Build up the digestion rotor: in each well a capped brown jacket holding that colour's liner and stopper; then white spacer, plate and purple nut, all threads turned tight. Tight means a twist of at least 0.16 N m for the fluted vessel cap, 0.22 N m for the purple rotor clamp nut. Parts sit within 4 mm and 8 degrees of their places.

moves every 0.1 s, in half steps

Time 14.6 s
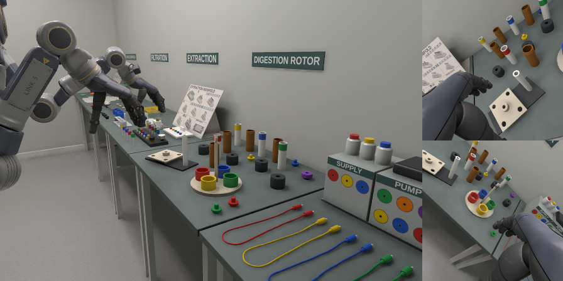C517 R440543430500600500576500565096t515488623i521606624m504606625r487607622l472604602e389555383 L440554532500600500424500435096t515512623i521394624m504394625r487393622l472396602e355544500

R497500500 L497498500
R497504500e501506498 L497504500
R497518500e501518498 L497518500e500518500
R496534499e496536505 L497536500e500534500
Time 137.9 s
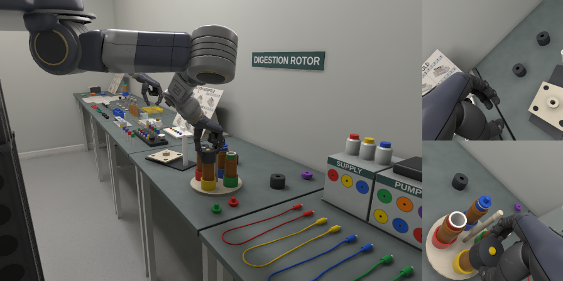C517 R497579481500600501581499559044t514518624i524577625m506577625r490543556l478542551e501501395 L433553578500600500407500464023t515472624i524434625m506434625r490460566l478461560e332495557

hold
Rt502526494i498487498m501488497
R500512497t502521496i498490499m501490498
R501514498499508502500t501517497i499492499m501492498
R501514498499546502500t501515497i499493499m501493498e501534541
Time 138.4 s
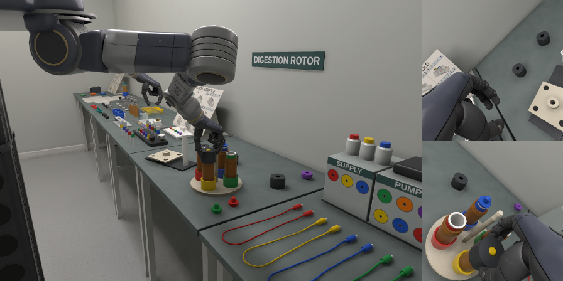C517 R497579481500600501582499557044t514518624i524577625m506577625r490543556l478542551e502501396 L433553578500600500407500464023t515472624i524434625m506434625r490460566l478461560e332495557

R501514498499588502500e498554582
R500514497500608500500t503519496i499492499m500492498e491564598
R498512496498612499500t504527495i498489499m500489498e484560598
R499512494497612500500t505531493i499487498m499487497e476556592
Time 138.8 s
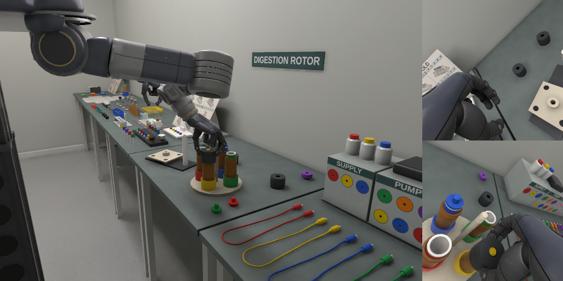C517 R497579482500600501599500488044t513517624i524576625m507576624r490543556l478542551e500512414 L433553579500600500407500464023t515472624i524434625m506434625r490460566l478461560e332495557

R499514494499612502500t505531492i499486497m499486497e476526587
R498514493499612502500t505529493i498487498m499487497e482484584
R498512496499604502500t503522496i498491499m500491498e486462572
R500504497499566502500t501508499i499497500m500497500e491466546
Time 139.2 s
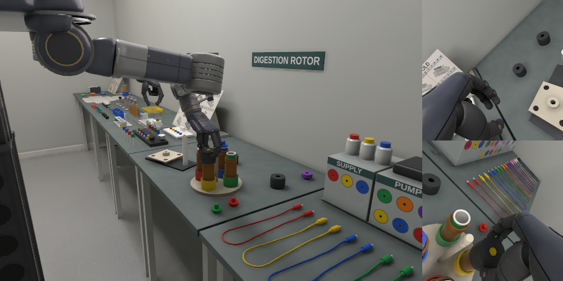C517 R497579481500600500567500426044t513517624i524576625m506576624r490543556l478542551e496511430 L433553578500600500407500464023t515472624i524434625m506434625r490460566l478461560e332495557

R500498497500524500500t500499500i500501500m500501500
Rt500498500i500502500m500502500e500488507
R498500496500494500500t500497500i500503500m500503500
R498498496500456500500t501497500i500504500m500504500e508466489
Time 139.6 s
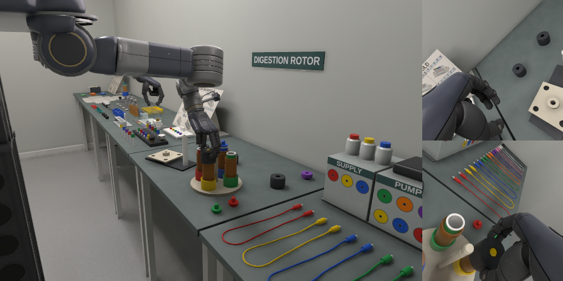C517 R498579481500600500553500415049t512514624i524579625m506579624r490543556l478542551e496507432 L434553578500600500407500464023t515472624i524434625m506434625r490460566l478461560e332495557

R498498496500414500500t502496500i500504500m501504500r500498504l501498503
R498498496500394500500r500499503l501497504e519456452
R498498496500390500500t502498500m500501501r500498506l500499503
R500498497500390500500l500499502
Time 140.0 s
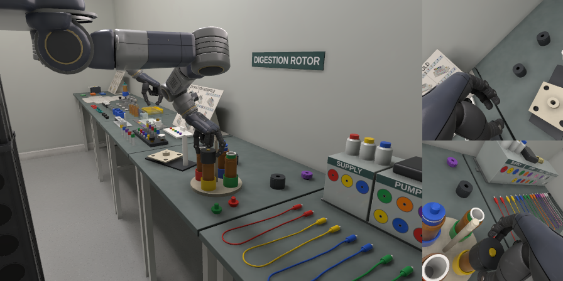C517 R497579481500600500596500472057t514511624i524583625m506583625r490542560l478540554e500498423 L434553578500600500407500464023t515472624i524434625m506434625r490460566l478461560e332494557

R500500497500390500500t501506500i500496500m500496500r500499506l500499505
R500498497500390500500i500495500m500495500l501499505e508454410
R500498497500398500500i500495500m500495500
R500498497502438501500t500499500i500495500m500495500
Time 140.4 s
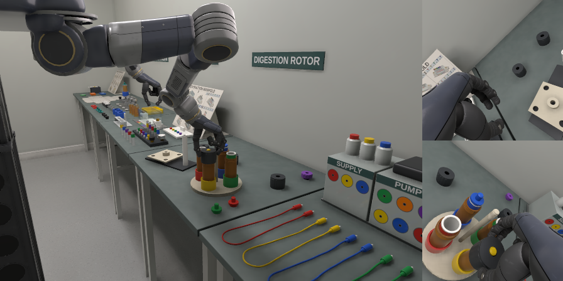C517 R497579481500600499590500543049t515515624i524579625m506579625r490541565l479539559e502489405 L434553578500600500407500464023t515472624i524434625m506434625r490460566l478461560e332495557

R500500497502478501500t500507500i499497500m500497500e498488483
R500506500t501524496i499490499m500491498r500500498l500500498
R500512500500510500500t502539489i498484497m500485495r500500497
R501512498500548500500t502539488i498482496m500483494l501500497e504534538
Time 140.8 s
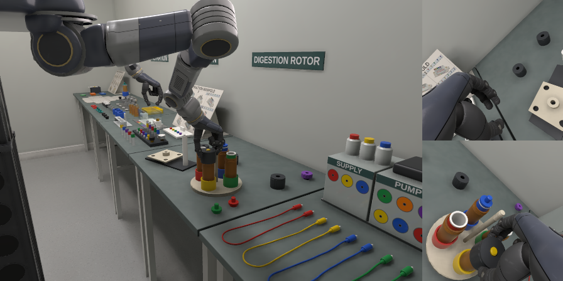C517 R497579481500600500581500559045t516517624i524577625m506577625r490541565l479539558e502489403 L434553578500600500407500464023t515472624i524434625m506434625r490460566l478461560e332495557

R502510497502588501500t503537489i498481496m499482495r500500497e501552568
R502510497500610500500t504532491i498483497m499483496r500500497l501501497e495562586
R502510497499614502500t504528493i499486498m499486497e487560590
R501510496499614502500t504523495i499489498m500489497r500500497l500500498e482554580
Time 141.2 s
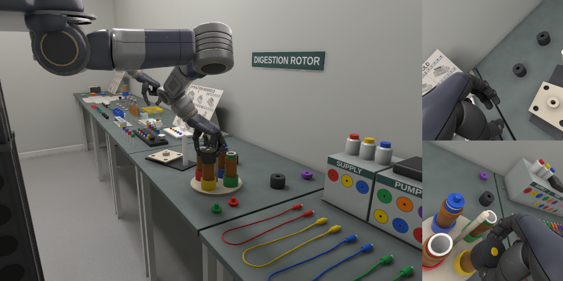C517 R497580482500600501599500489044t514517624i524576625m506577625r490541561l479540555e501499419 L433553579500600500407500464023t515472624i524434625m506434625r490460566l478461560e332495557

R499510494500614500500t504518497i499492499m500492498l500500498e477554573
R498510493498614499500t503514498i499494499m500494499r500501497l500500498e475556563
R498508493497604500500t502510499i499496500m500496500r500500498e478536549
R496502495499566502500t501504500i500499500m500498500r500500501l500500501e486508535
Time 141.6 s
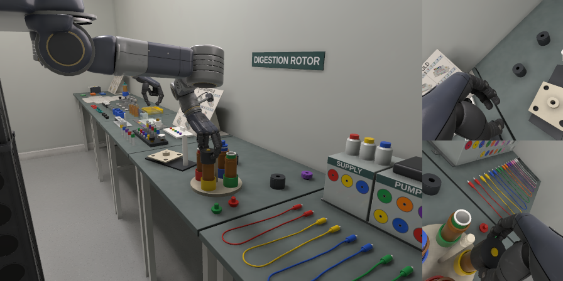C517 R498580481501600500567500426045t514516624i524576625m506577625r490541558l479540553e496508431 L434553578500600500407500464023t515472624i524434625m506434625r490460566l478461560e332495557

R498494496499526502500t499500500i500501500m500501500
Rt500499500i500502500m500502500
R495496496500494500500t500498500i500503500m500503500e500486503
R497496498500456500500t500496500i500504500m500504500e506464495
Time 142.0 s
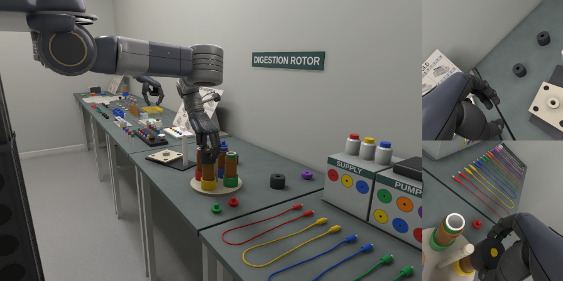C517 R497579481500600500553500415050t514514624i524578626m506579625r490541559l479540554e496506433 L434553578500600500407500464023t515472624i524434625m506434625r490460566l478461560e332495557

R500498497500414500500t501495500i500504500m500504500r500500502l500500502
R499500494500394500500t501497500i500503500m500502500r500498503l500500503
R498500496500390500500t501499500r500498503l500500503
R500498497502390501500r500500502l500500503e517456428
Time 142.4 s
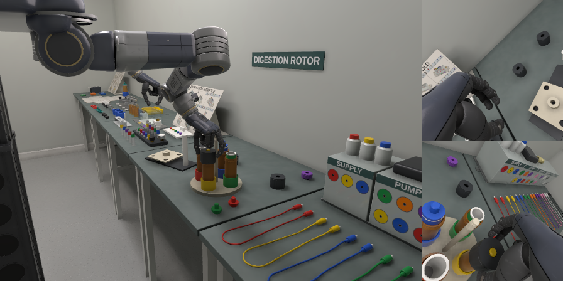C517 R497579481500600499596500472057t515510624i524582626m506583625r491539562l478540556e500498423 L434553578500600500407500464023t515472624i524434625m506434625r490460566l478461560e332495557

R500498497502390501500t500505500i500496500m500496500r500501504l500499503
R498498499500392500500t500506500i500495500m500495500e508454413
R498498499500400500500i500495500m500495500e501450423
R500498497501436498500t500504500i500495500m500495500
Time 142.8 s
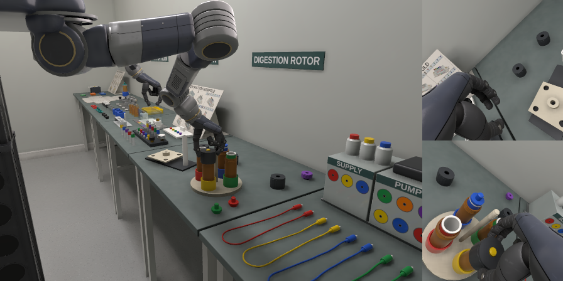C517 R497579481500600499586501550049t515514624i524578626m506578625r491540566l478539559e502487406 L434553578500600500407500464023t515472624i524434625m506434625r490460566l478461560e332495557

R500500497t500506499m500497499
R501508498502498501500t501522496i499490498m500491497r499501498l501501498
R501514498502508501500t503536490i498483496m500484495r500500497
R501512498500548500500t503537489i498482496m500483495r500500497l501501497e504530538
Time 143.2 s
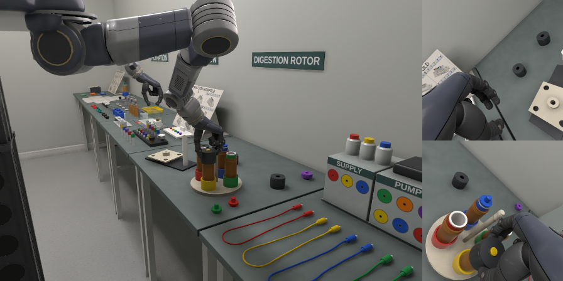C517 R497580481500600500582499558044t515517624i524576625m506576624r490540564l479540558e502488404 L434553578500600500407500464023t515472624i524434625m506434625r490460566l478461560e332495557

R502510497499590502500i498482496r500500497e501548571
R502510497500608500500t503533491i498484497m499484496r500500497l500500498e495558586
R500510497500612500500t503529493i498486497m499486497r500500497l500500498e489556584
R501510496500614500500t503524495i498488498m500489498r500500497l500500498e482556580
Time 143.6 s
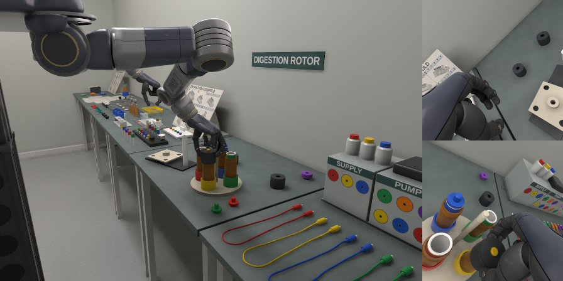C517 R497580482500600501599500489044t514517624i524575625m506576624r490540561l479540555e501497419 L433553579500600500407500464023t515472624i524434625m506434625r490460566l478461560e332495557

R499510494499614502500t503519497i499491499m500491499l500501498e479558567
R499510494499614502500t503516497i499493499m500492499r500501497l500501498e477552560
R498508496497606500500t503511498i499495499m500495499r500500498e477544550
R495502496497566500500t501504500i500498500m500498500r500500501l500499500e485522529
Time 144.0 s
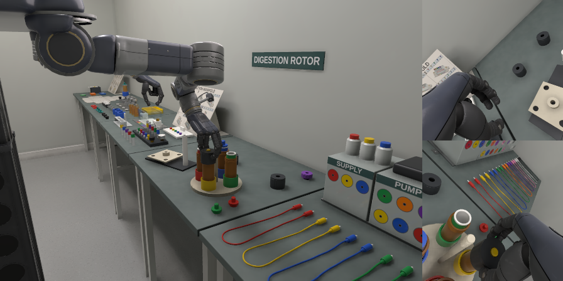C517 R498580481500600500560500420045t514516624i524576625m506577625r490541558l478541553e496507432 L434553578500600500407500464023t515472624i524434625m506434625r490460566l478461560e332495557

R497496498500524500500t499500500i500501500m500501500l500499501
R498496496t500499500i500502500m500502500
R498496496500496500500t500498500i500503500m500503500e500488503
R497496498500456500500t500496500i500504500m500504500e506466495
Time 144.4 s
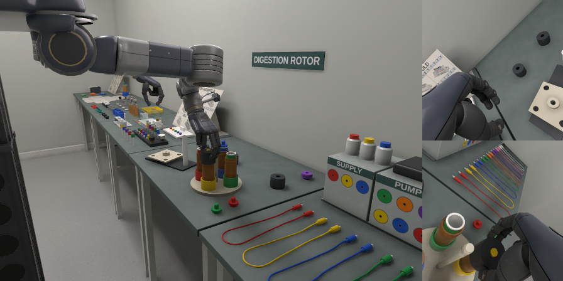C517 R498579481500600500553500415050t514514624i524578625m506579625r490540559l478540553e496507433 L434553578500600500407500464023t515472624i524434625m506434625r490460566l478461560e332495557

R498498499500414500500t501495500i500504500m500505500r500500502l501499502e514454475
R499500494500394500500t501497500i500503500m500502500l501498503
R499498494500390500500t501499500r500500502
R500498497500390500500r500500502l500500502
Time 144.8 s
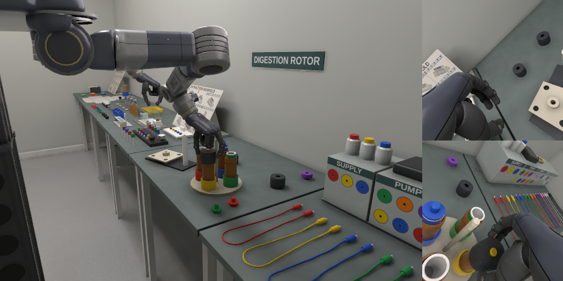C517 R497579481500600500596500473057t514510624i524582625m506583625r491540561l479538556e500498423 L434553579500600500407500464023t515472624i524434625m506434625r490460566l478461560e332495557

R500498497500390500500t501506500i500496500m500496500r500500505l500501504e513456420
R498500499502392501500i500495500m500495500l500501503e508448413
R497500498502400501500i500495500
R498498496500436500500t500505500i500496500m500496500
